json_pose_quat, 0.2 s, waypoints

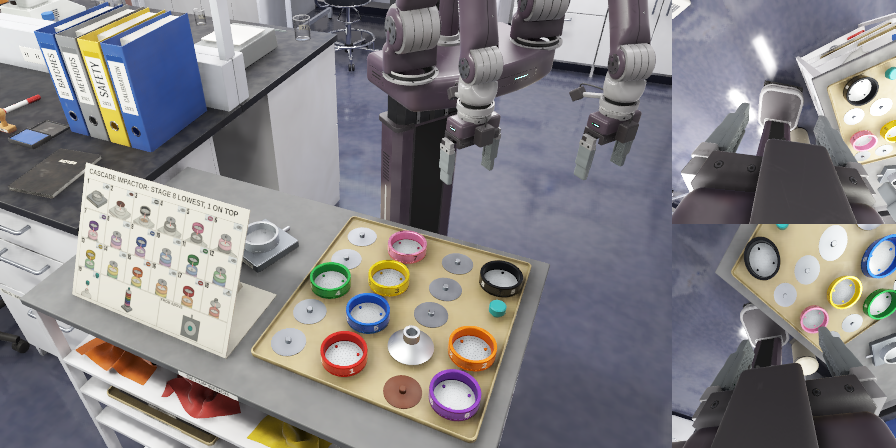R 344 -231 249, 0 0 -100, 0 -100 0, 94. L 449 34 232, 0 0 -100, 0 -100 0, 94. Base. Camera 1090 -882 877, -71 33 -62, 45 89 -4
{"right": {"position": [0.344, -0.231, 0.249], "rotation": [0.001, -1.000, 0.000, 0.001], "gripper": 0.094}, "left": {"position": [0.449, 0.034, 0.232], "rotation": [0.001, -1.000, 0.000, 0.001], "gripper": 0.094}, "base": [0.000, 0.000, 0.000]}

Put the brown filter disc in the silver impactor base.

{"right": {"position": [0.345, -0.230, 0.249], "rotation": [0.000, -1.000, 0.000, 0.000]}, "left": {"position": [0.450, 0.035, 0.232], "rotation": [0.000, -1.000, 0.000, 0.001]}, "base": [0.001, -0.008, 0.034]}
